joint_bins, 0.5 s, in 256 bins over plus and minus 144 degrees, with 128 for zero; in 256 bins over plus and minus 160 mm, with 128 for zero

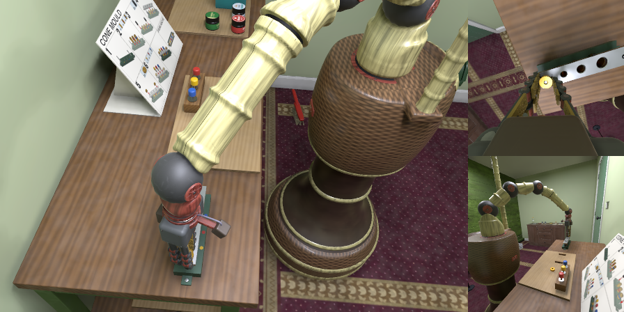R joints -46 50 22 55 0 52 64, 559 545 92, 0 0 -100, -32 -95 0, 28. Torso joints 267. Base. Camera 487 881 835, -3 -64 -77, -100 -1 5

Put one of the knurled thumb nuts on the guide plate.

128 128 128 128 128 128 185 36 128 128 128 128
